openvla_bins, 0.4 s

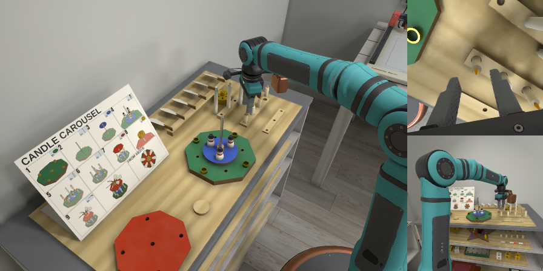R 164 -112 1163, 0 72 69, -20 -68 71, 38. Base. Camera 834, 0 -72 -70

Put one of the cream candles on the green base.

129 129 128 129 128 128 89 128 128 128
